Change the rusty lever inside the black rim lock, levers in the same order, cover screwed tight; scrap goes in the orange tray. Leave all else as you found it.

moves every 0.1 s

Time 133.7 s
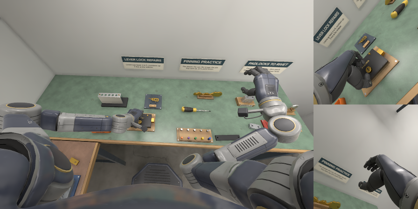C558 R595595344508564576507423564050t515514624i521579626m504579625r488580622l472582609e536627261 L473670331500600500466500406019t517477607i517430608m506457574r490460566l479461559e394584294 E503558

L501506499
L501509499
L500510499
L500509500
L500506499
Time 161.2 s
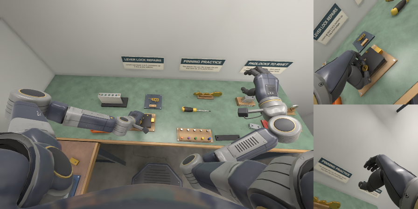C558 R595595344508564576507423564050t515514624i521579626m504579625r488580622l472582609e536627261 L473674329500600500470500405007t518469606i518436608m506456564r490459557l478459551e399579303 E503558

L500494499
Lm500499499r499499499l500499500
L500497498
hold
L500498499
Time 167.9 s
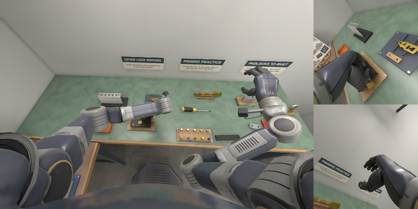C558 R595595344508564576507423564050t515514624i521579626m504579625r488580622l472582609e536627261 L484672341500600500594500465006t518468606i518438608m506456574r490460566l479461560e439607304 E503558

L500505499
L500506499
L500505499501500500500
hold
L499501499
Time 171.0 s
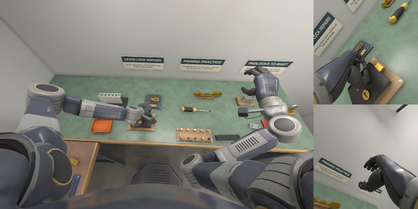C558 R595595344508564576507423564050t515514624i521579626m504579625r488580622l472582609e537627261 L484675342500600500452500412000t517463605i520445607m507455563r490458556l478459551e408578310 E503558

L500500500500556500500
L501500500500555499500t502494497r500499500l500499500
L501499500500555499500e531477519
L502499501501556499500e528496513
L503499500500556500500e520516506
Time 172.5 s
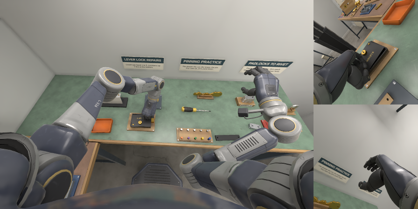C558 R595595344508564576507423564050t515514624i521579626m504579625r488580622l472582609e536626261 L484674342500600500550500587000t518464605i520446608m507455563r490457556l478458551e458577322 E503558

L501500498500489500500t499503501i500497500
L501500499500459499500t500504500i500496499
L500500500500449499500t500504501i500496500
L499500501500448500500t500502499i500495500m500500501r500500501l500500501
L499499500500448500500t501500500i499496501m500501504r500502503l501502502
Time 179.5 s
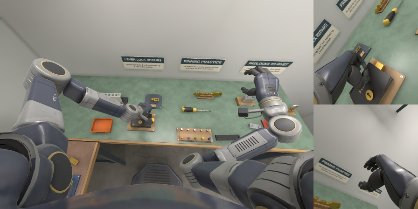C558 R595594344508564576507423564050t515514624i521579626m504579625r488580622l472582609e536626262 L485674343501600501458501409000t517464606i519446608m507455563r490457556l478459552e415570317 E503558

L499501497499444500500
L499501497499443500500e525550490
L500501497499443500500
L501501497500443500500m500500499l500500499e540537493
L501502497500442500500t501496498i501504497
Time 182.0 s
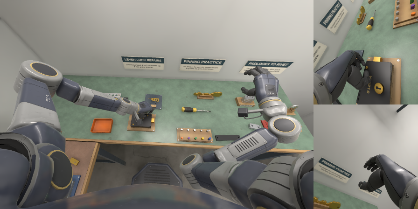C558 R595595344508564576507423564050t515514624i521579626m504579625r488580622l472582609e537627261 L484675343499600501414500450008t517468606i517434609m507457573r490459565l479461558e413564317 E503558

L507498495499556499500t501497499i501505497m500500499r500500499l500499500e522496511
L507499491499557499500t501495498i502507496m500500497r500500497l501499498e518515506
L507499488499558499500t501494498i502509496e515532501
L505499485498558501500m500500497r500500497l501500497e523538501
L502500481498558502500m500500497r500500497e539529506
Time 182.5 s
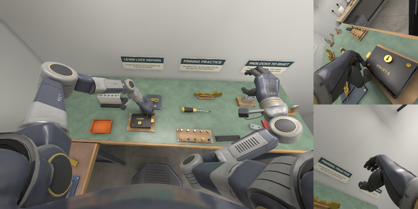C558 R595595343508565576507424564050t515514624i521579626m504579625r488580622l472582609e536627259 L485675341500600499414500551000t518462604i519441606m507457570r490459563l479461556e423572318 E503558

L500498494501556500500t499506503i499497502m500501503r500500502l500500502e553516509
L502499498500556500500t499507503i499495503m500500505r500501503l500501503e560512508
L504501501500555500500i499496502m500500502
L503501501500555500500t500502500i500499500m500499502r500500502l500500502
L502500499500556500500t500495500i500505500e544505497
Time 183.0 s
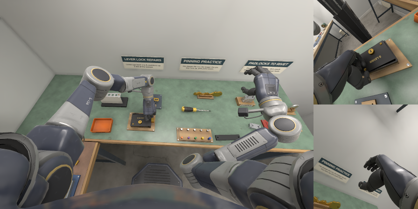C558 R595594344508564576507423564050t515514624i521579626m504579625r488580622l472582609e536626261 L485674342500600500501500600007t517469607i518437608m507457573r490460565l479461559e450577323 E503558

L501500496500556500500e532504496
L500500496500550500500t500496500i501505500e520500496
L499499498500530500500i501505500
Lt500503500i501505500
L500500499501501500500t500503499i500501499
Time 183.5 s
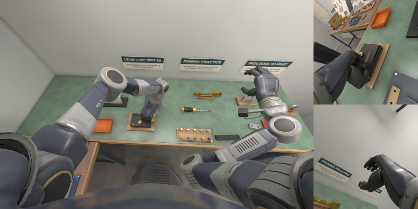C558 R595595344508564576507423564050t515514624i521579626m504579625r488580622l472582609e536627261 L485674342500600500565500576000t517465607i519445609m507456574r490460566l479461559e459577322 E503558

Lt500498498i500503498m500500499r500500499l500500499
Lt501493497i501506496m500500497r500500497l500500498
Lt501491496i502509495l501500497
L500500499500499500500m500500497r500500497
L500500500500483500500t501492497i502509495m500500497r500500497l501499497
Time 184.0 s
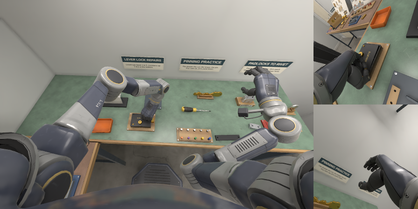C558 R595595344508564576507423564050t515514624i521579626m504579625r488580622l472582609e536627261 L485674341500600500565500576000t518464605i520445608m507456571r490460563l479461557e459577322 E503558

L500499500500460500500t501492496i501509495m500500497r500500497
L500500500500447500500m500500497r500500497l500500498
L499500500500445499500m500500497r500500497l500500498
L499500500500445499500
L499499500500444499500m500500497r499499498l500499498
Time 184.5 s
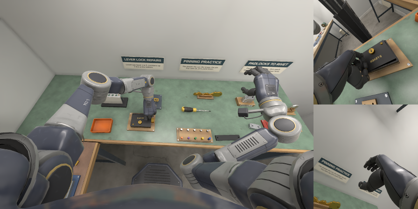C558 R595595344508564576507423564050t515514624i521579626m504579625r488580622l472582609e537627261 L485674342500600501480499598000t516462605i522446608m507456566r491460558l479460553e443581322 E503558

L499499500500444500500
L499499500500444500500t503493497i499510494m500499497e443498485
L499499500500444499500r500499499l500499499
L499499500500445499500
L499499501500446500500
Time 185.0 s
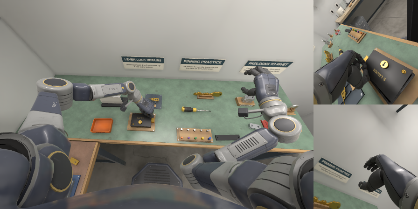C558 R595594344508564576507423564050t515514624i521579626m504579625r488580622l472582609e537627261 L485674342500600500405500531000t517463605i519446608m507455563r490459557l478459551e413579313 E503558

L499499501500448500500r500498499
L499499501501456500500
L498499501501470500500
L499499501500480500500
L499499500500483500500
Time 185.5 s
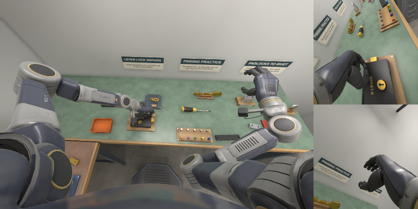C558 R595595344508564576507423564050t515514624i521579626m504579625r488580622l472582609e536627261 L485674342500600499408500461000t517463605i519446609m507455563r490457556l478459551e412565316 E503558

L499499501501483500500e519482512
Re498499504 L499499501501483500500e511492506
L498499501501479500500e506498503
L499498501501468500500e506506502
L498499501500458500500e495523495
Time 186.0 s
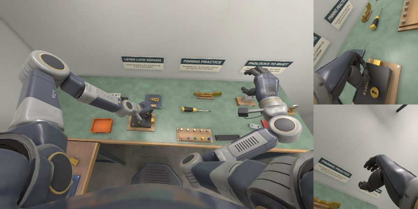C558 R595594344508564576507423564050t515514624i521579626m504579625r488580622l472582609e536626262 L485674342501600500433501426000t517464606i519446609m507455563r490457556l478459551e418561320 E503558

L498499500500452500500e484549483
L497499499500447501500e491561479
L497499499500445501500
L498499498500444500500e526546491
L498499498500444500500t503492497i502509494
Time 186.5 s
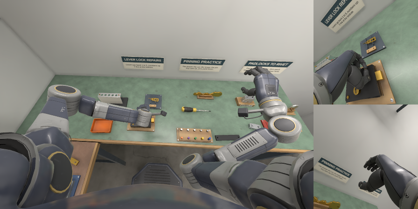C558 R595595344508564576507423564050t515514624i521579626m504579625r488580622l472582609e536626261 L484674342501600500525500403000t518464606i519446609m507455563r490457556l478459551e420589312 E503558

L499499498500445501500i502509493e539534494
L499499497500445501500t502491496i501510493e542522499
L500499498500446501500i499510492
L500499498500463501500e527509498
L499500496500486500500i502510493
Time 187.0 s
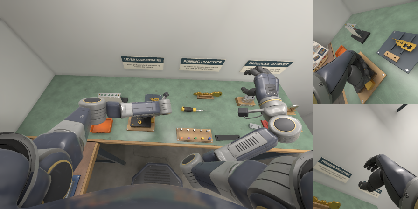C558 R595595344508564576507423564050t515514624i521579626m504579625r488580622l472582609e536626261 L484674341500600500593500464000t520463606i519446609m507455563r490457556l478459551e439601310 E503558

hold
L499499497
Lt500493497i502508494
Lt499497499i501504498
Lt499500500i500499500
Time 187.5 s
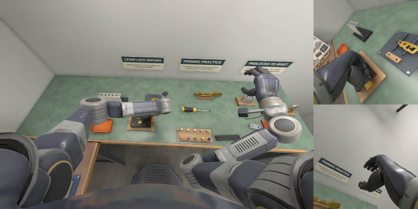C558 R595595343508564576507423564050t515514624i521579626m504579625r488580622l472582609e536627261 L484674341500600500594500466000t521464606i519446609m507455563r490457556l478459551e439601310 E503558

Lt499502500i499498500
Lt500504501i499497500
Lt500505501i499497499
Lt499506501i499491499m500501504r500502504l500500502
Lt498502499i499493499m500502507r500501503l500501503
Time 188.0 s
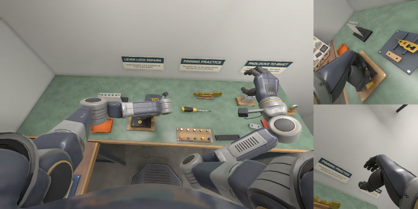C558 R595595344508564576507423564050t515514624i521579626m504579625r488580622l472582609e536627262 L484674341500600500594500465006t520469607i518440608m507456564r490458557l478459551e439601310 E503558

Lm500501508r500502507l501502506
Lt499500500m499500506r500501505
Lt499500500i500501500m499499504r500500504l500500503
Li500501500m500500503r500500502l500500502
Lm500500502r500500502l500500502
hold
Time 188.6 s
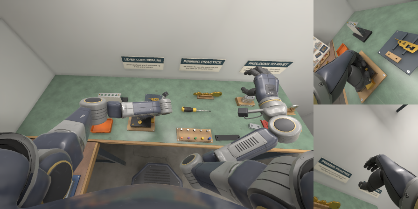C558 R595595344508564576507423564050t515514624i521579626m504579625r488580622l472582609e536626261 L484674341500600500594500465008t518469606i518436608m506457574r490459565l478461559e439601310 E503558

Lr500501501
Lt500503500i500498500
L500498499t499508501i499493500
L500495499
L499492499t499504500
L498489498500501500500
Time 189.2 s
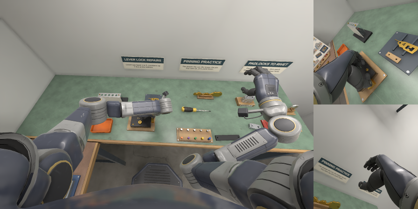C558 R595595344508564576507423564050t515514624i521579626m504579625r488580622l472582609e536626261 L484672341500600500594500465019t517477607i517430608m506457574r490460566l478460559e438600310 E503558

L498491497500505500500
L497495496500511500500
L495497494500518500500e483493502
L493497492500525500500e477489502
L491497491501530500500e472486501
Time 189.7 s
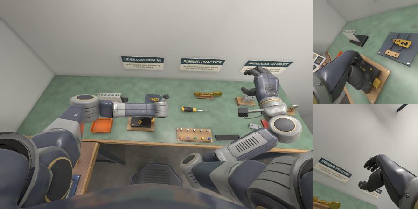C558 R595595344508564576507423564050t515514624i521579626m504579625r488580622l472582609e536626261 L482669339500600500581500441019t517477606i517429608m506457574r490460566l478460559e431597311 E503558

L491498490501533500500e469483501
L491498490500534500500e470479501
L491497490500533500500e470475501
L491497490500533500500e472471501
L492498489500533500500e474470500
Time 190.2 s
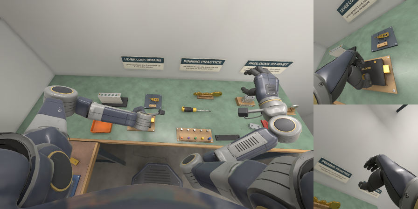C558 R595594344508564576507423564050t515514624i521579626m504579625r488580622l472582609e536626262 L478668334500600501530500405019t517477606i517429608m506457574r490460566l478460559e415585312 E503558

L492497490500533500500e475469498
L492497490500532500500e475472494
L493498491500527500500e476482489
L495498493500521500500e478491486
L497498495500513500500e484496489
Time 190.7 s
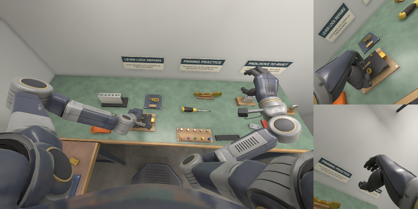C558 R595595344508564576507423564050t515514624i521579626m504579625r488580622l472582609e536627261 L474667330500600500477500403019t517477606i517429608m506457574r490460566l478460559e402573307 E503558

L498499498500506500500e491501492
L500500499500502500500
hold
hold
hold
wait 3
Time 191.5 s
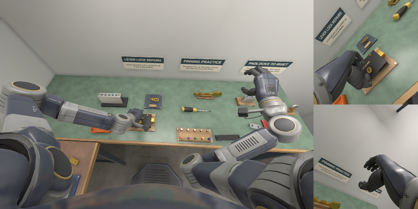C558 R595595344508564576507423564050t515514624i521579626m504579625r488580622l472582609e536626262 L473667329500600500471500404019t517477606i517429608m506457574r490460566l478460559e399573305 E503558

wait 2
L500501499
L500503499
L500505499
L500508499
L500510498
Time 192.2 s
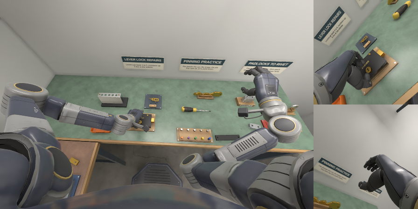C558 R595595344508564576507423564050t515514624i521579626m504579625r488580622l472582609e536626262 L473669329500600500471500404019t517477606i517429608m506457574r490460566l478460559e400575305 E503558

L500510499
L500510499
L500509499
L500506500e498509494
L500503499e496509492
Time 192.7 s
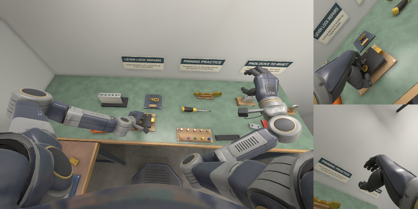C558 R595595344508564576507423564050t515514624i521579626m504579625r488580622l472582609e536627261 L473674329500600500472500404019t517477606i517429608m506457574r490460566l478460559e400580303 E503558

L500501499e496508492
L500501499500501500500
hold
L500501499
Lt501496500i501504500
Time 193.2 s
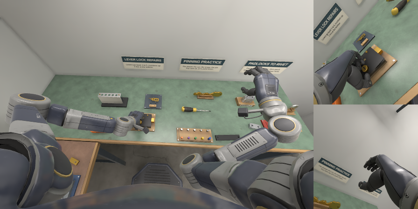C558 R595595344508564576507423564050t515514624i521579626m504579625r488580622l472582609e536626262 L473675330500600500471501404019t517477606i517430607m506457574r490460566l478460559e398582301 E503558

Lt501492500i501505500
Lt500496499i500504499m500500499r500500499
Lt501494498i501506498m500500497r500500497l500500498
Lt500492497i501508497l501500497
Lt501493498m500500497r500500497
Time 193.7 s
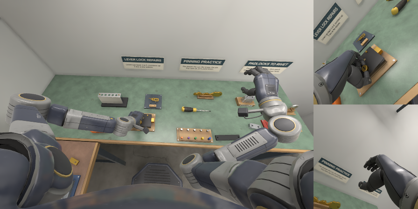C558 R595595344508564576507423564050t515514624i521579626m504579625r488580622l472582609e536626262 L473675329500600500471500404008t518469605i518436606m506457572r490460563l479460557e399582301 E503558

Lt501493498i501507498m500500497r500500497l501499498
Lt501492497i501508497m500500497r500500497l500500498
Li502509497m500500497r500500497l500500498
Lt501492497m500500497r500500497l500500498
Lm500500497l500499498
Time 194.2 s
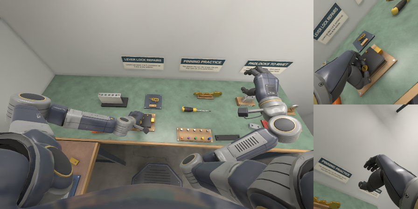C558 R595595344508564576507423564050t515514624i521579626m504579625r488580622l472582609e536626262 L473675330500600500471500404007t518469605i518436607m506457567r491460559l479460554e399582301 E503558

L500500499
L500499499i501509496m500499497r500499499l500499498
L500498499
L500496499
L500494499t500491496m500499499r499499499l500499499
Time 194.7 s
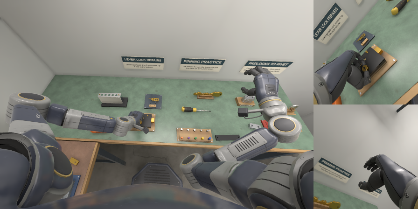C558 R595595344508564576507423564050t515514624i521579626m504579625r488580622l472582609e536626261 L473674329500600500471500404008t518469606i518436607m506456563r491459557l478459551e398581301 E503558

L501494499
L501494499i501510496r499499499
L501494499
L500495499
Lt501490496i502510495r500498499
